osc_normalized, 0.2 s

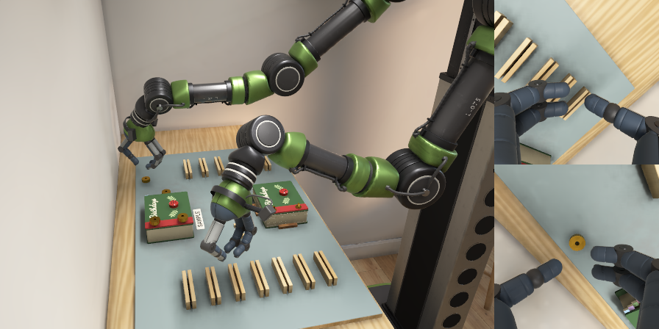R 770 -252 888, -1 0 -100, -87 50 0, 30, tips 0 -24 129, 12 23 131, -12 23 131. L 618 267 953, 12 18 -98, 75 63 21, 16, tips 0 17 129, 12 -16 131, -12 -16 131. Base. Camera 726 867 1484, -21 -85 -48, -97 23 1

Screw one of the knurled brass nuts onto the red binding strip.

[-0.001, -0.006, -0.102, -0.001, -0.007, 0.000, 0.53, 0.000, 0.000, 0.000, 0.000, 0.000, 0.000, 0.000, 0.000, 0.000, 0.000, 0.000, 0.000, 0.000, 0.000, 0.000, 0.76, 0.000, 0.000, 0.000, 0.000, 0.000, 0.000, 0.000, 0.000, 0.000, 0.000, 0.000, 0.000]
